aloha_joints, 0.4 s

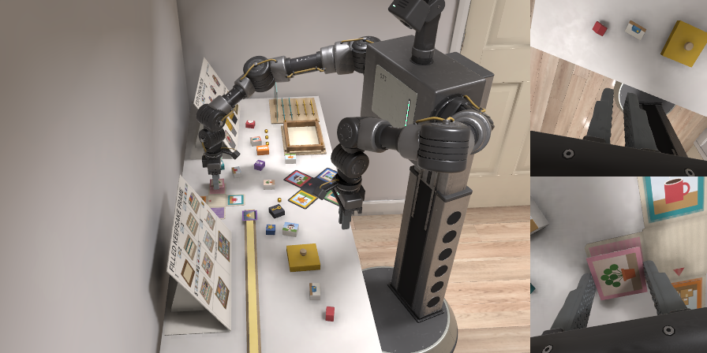R joints 77 34 -107 54 -64 5 -46, 598 -405 39, 0 0 -100, 35 94 0, 54. L joints 121 38 -117 126 -70 15 -16, 440 261 312, 0 0 -100, -18 -98 0, 13. Torso joints 826. Base. Camera 1057 1218 1321, -30 -74 -60, -92 39 -2
[2.111, 0.666, -2.040, 2.194, -1.228, 0.269, -0.276, 0.12, 1.336, 0.587, -1.870, 0.947, -1.112, 0.083, -0.803, 0.49, 0.826, 0.000, 0.000, 0.000]

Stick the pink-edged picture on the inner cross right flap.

[2.111, 0.667, -2.040, 2.195, -1.228, 0.269, -0.275, 0.12, 1.291, 0.551, -1.883, 0.865, -1.070, 0.102, -0.833, 0.55, 0.826, 0.000, 0.000, 0.000]
